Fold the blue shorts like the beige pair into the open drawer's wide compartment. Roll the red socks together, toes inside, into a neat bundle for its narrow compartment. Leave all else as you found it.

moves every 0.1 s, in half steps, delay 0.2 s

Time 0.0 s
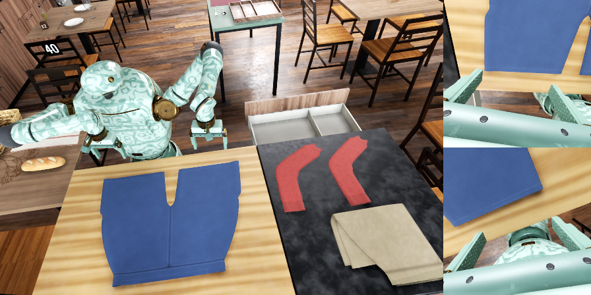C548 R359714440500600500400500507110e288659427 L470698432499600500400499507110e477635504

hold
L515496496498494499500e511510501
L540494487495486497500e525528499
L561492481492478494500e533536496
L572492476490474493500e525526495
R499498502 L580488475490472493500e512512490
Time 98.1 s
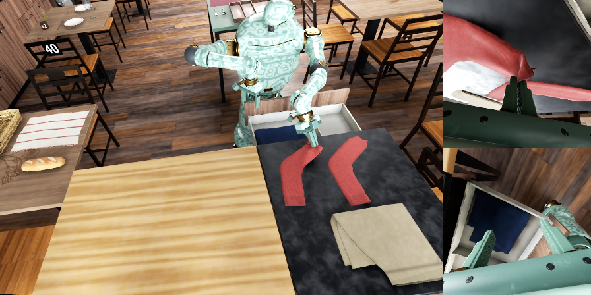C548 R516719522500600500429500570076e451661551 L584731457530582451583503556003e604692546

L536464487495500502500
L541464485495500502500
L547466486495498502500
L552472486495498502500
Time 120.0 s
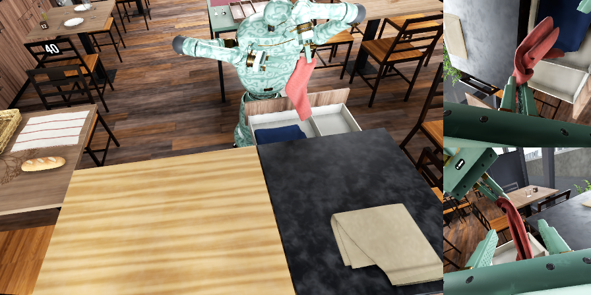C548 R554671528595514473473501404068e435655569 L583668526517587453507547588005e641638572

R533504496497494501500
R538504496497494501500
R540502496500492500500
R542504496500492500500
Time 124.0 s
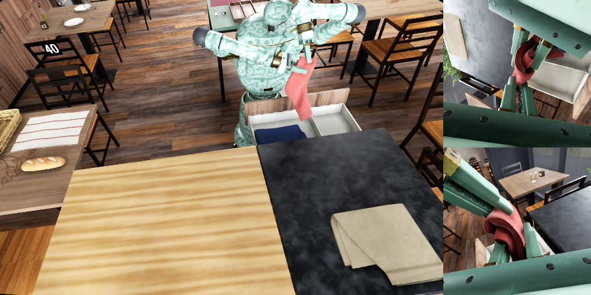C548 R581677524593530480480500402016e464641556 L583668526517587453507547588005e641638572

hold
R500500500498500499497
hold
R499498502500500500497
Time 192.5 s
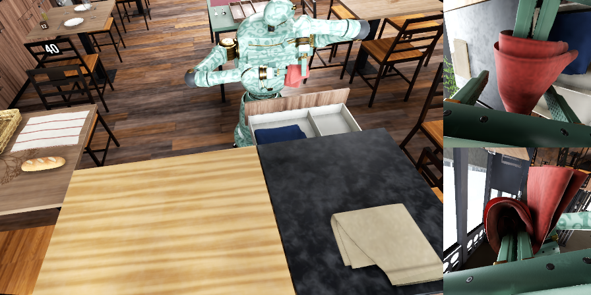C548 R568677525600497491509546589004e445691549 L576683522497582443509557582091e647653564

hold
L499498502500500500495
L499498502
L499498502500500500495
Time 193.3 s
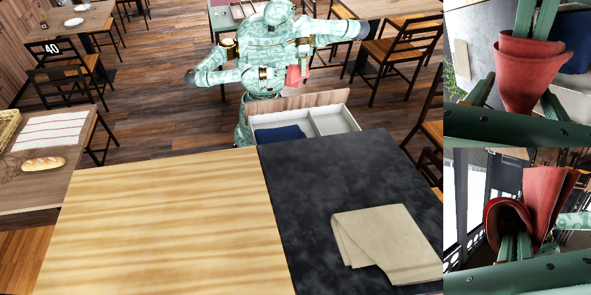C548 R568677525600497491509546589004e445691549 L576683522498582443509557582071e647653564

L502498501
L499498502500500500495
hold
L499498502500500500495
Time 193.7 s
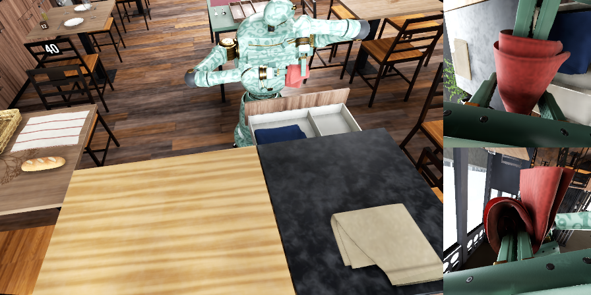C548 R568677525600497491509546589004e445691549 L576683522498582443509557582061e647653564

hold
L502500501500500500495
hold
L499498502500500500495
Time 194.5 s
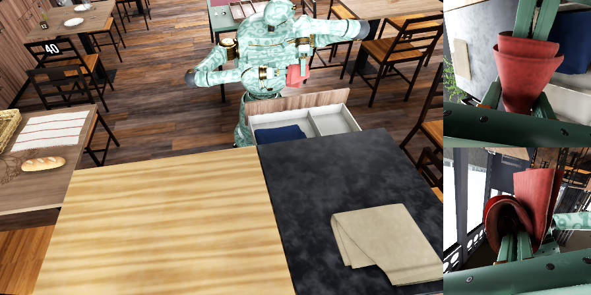C548 R568677525600497491509546589004e445691549 L576683522498582443509557582041e647653564

hold
L500500500500500500495
L500500500
L499498502500500500495
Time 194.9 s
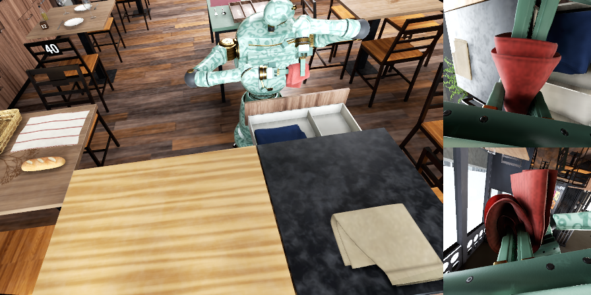C548 R568677525600497491509546589004e445691549 L576683522498582443510557581031e647653565

hold
L499498502500500500495
L502500501
L502500501499500502495
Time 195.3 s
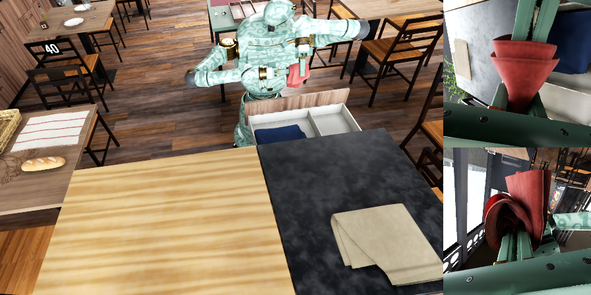C548 R568677525600497491509546588004e445691548 L576683522498582443510557582023e647653564

hold
L499498502500500500500
hold
L499500502500500500495
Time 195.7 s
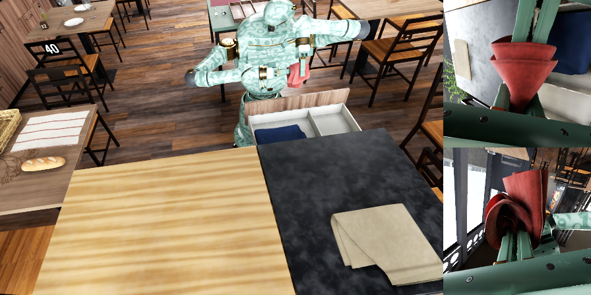C548 R568677525600497491509546588004e445691548 L576683522497582443509557581018e647653565

hold
hold
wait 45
R500498500500500500510
R500498500500500500507
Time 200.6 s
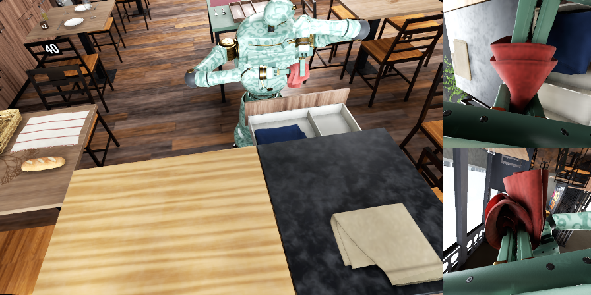C548 R568677525600497491509546588004e445691548 L576683522497582443509557582018e647653564

R501498503500500500496 L502498501
hold
hold
hold
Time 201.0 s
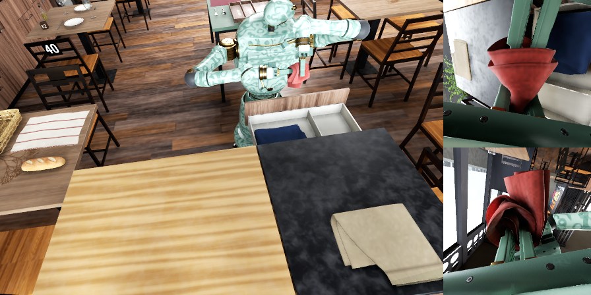C548 R568677525600497491509546588009e445691548 L576683522497582443510557582018e647653564

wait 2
R498500504500500500505
R494500504
R489498504
R487498503498500499496
R485498504
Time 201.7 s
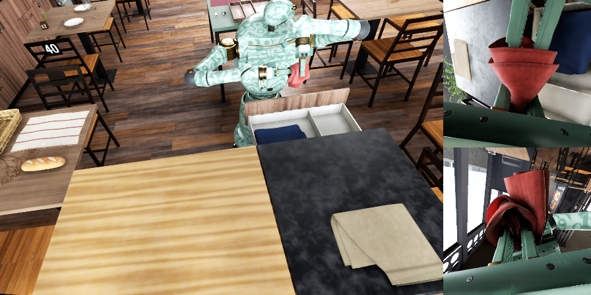C548 R567677525600497491509546588014e445691549 L576683522497582443510557582018e647653565

R480500504 L499498502500500500505
R476500504 L499498502
R471500504
R467500504
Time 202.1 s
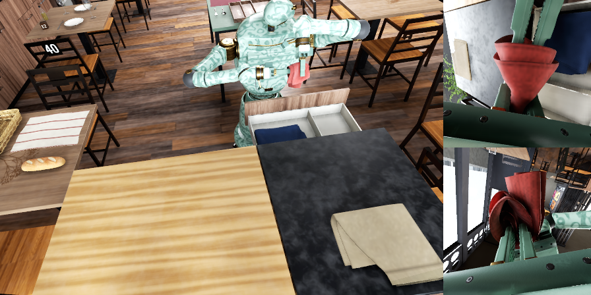C548 R564677526600497491510546588009e442693551 L576683522497582443510557582017e647653565

R464498504501498498505
R462498504
R460500504500500500497
R457500505
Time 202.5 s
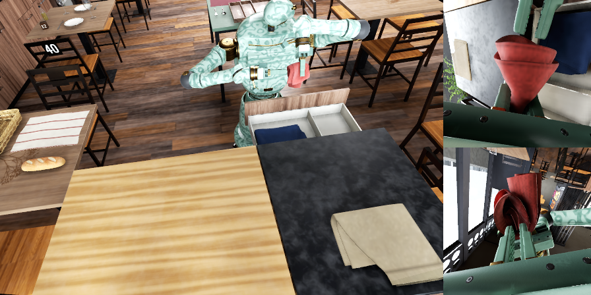C548 R557677526600497491509546588014e438698555 L576683522497582443510557582017e647653565

R455500504
R458500504
R466500505
R478500504
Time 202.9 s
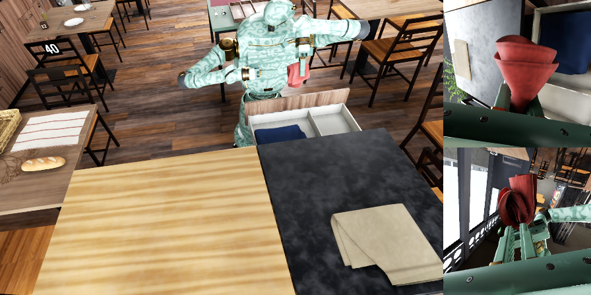C548 R547678527600497491509546588011e432702562 L576683522497582443510557582017e647653565

R490498502
hold
hold
hold
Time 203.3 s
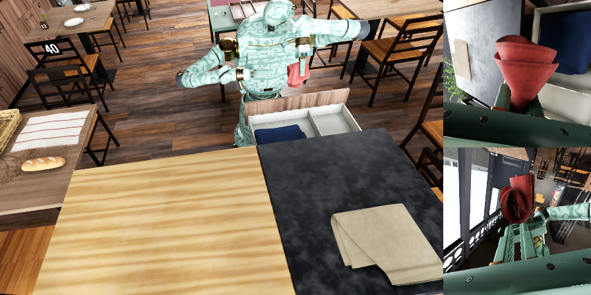C548 R542678528600497491509546588011e429703566 L576683522497582443510557582017e647653565

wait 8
R499500502
R499500502500500500540 L511504501
R499498502500500500540 L535512497497498501500
R502498501500500500540 L554520496495496502500e547534513
R502500501500500500540 L564526497495496502500e554542518
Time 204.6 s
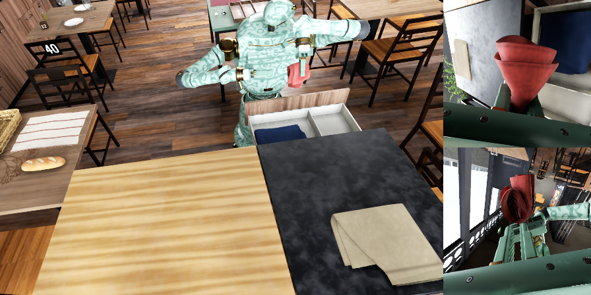C548 R542678528600497491509546588017e429703566 L577683522497582443510557582017e648654565

R501500503500500500540 L567530496496496500500e558544522
R499500502500500500524 L571534493496494500500e557548529
L572536494495494502500
R501498503 L574542495495494502500
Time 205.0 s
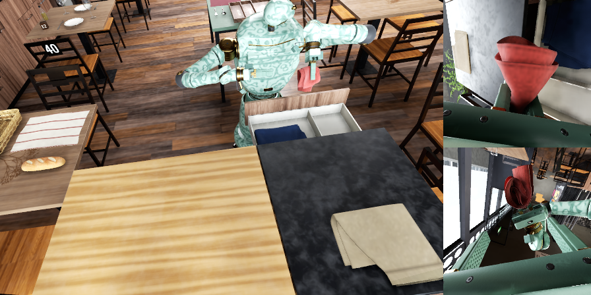C548 R542678528600497491509546588096e429703566 L588688521498580440507560580017e660663569

L574548495495494502500
L572550494493494501500
L571554493493494501500
L569556492493494501500
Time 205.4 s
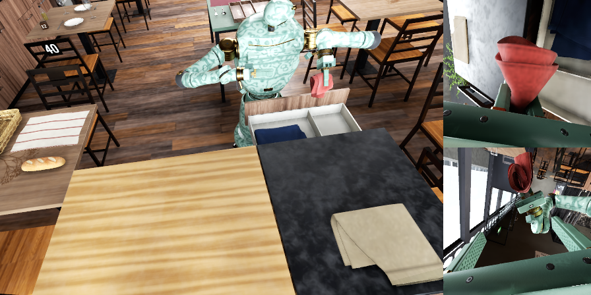C548 R542678528600497491509546588110e429703566 L604697519499578437503563577017e673675578

L567560491491494500500
L566566488488494501500
L564570483488494501500
L563574482489494499500
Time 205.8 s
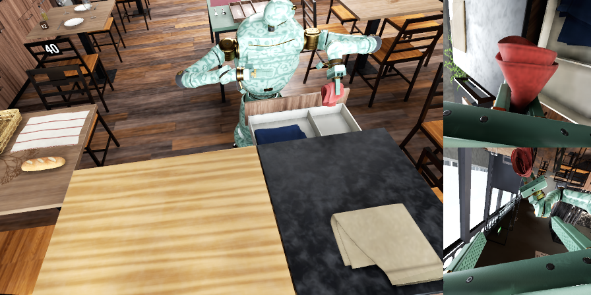C548 R542678528600497491509546588110e429703566 L622711517501573432499568573017e682687590

L559576480489494499500
L553578480489494499500
L545578482489496499500
L536578482489496499500
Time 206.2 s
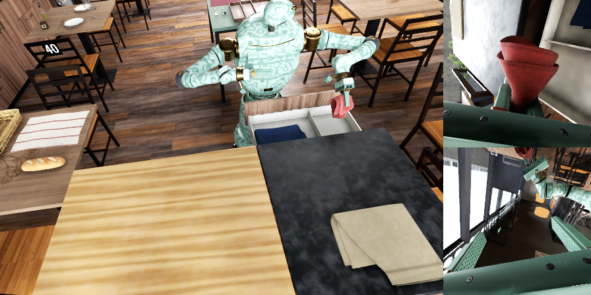C548 R542678528600497491509546588110e429703566 L634726513504568427497573568017e686694602

L525576486489496499500
L517574488491496500500
L513572491493498501500
L510568494493500501500
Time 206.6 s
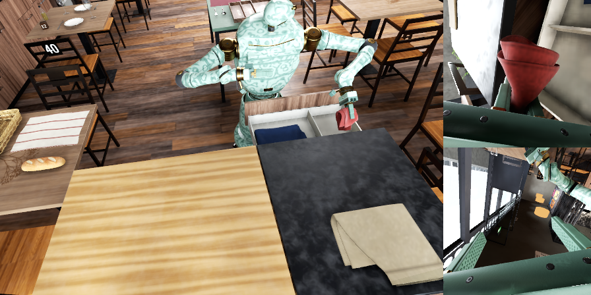C548 R542678528600497491509546588110e429703566 L644746508507562422495579562017e686700606

L505564494e492522489
L504560496496500500500e490524488
L502544496e493520492
L500520500
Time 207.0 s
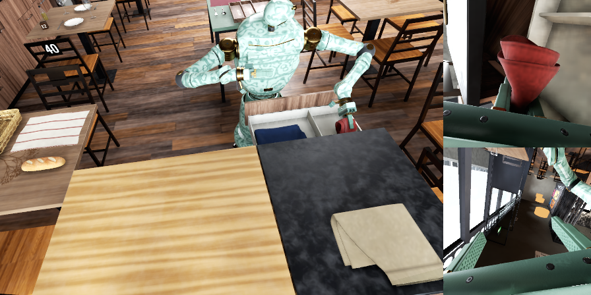C548 R542678528600497491509546588110e429703566 L646762507507559419495581558017e685706605

hold
R499498502 L499498502
hold
hold
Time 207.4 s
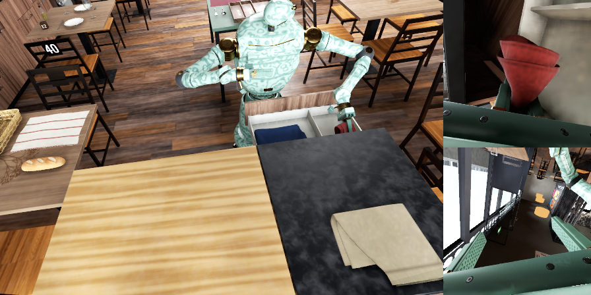C548 R542678528600497491509546588110e429703566 L646768506507558419495582558017e684708604

hold
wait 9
L498510508504500502500
L497520519508500502500
L496526525512502504500
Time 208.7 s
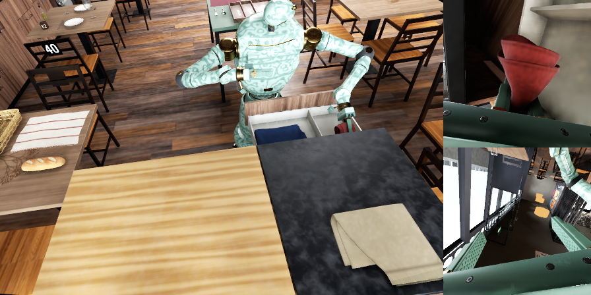C548 R542678528600497491509546588110e429703566 L646768506507558419495581558017e684708604

L495528527513504504500
L495526527515504505500
L497526528515502505500
L496528530518502504500
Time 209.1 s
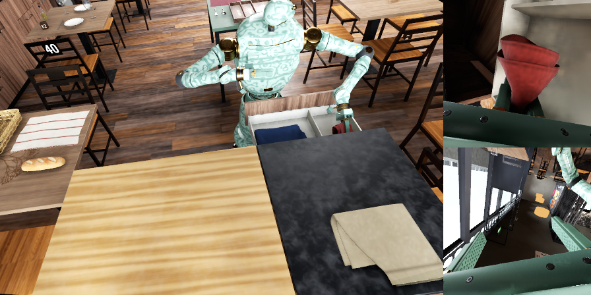C548 R542678528600497491509546588110e429703566 L645774512504566425494575566017e684708605

L495528531521502506500
L495526531523502507500
L495524533525502508500
L495522533526504506500
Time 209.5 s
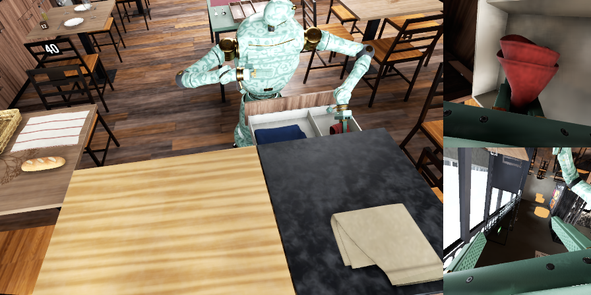C548 R542678528600497491509546588110e429703566 L644780518500576435492565576017e685707605

L495518531526504506500
L496516530526502506500
L497514528527500505500
L497510528527500505500
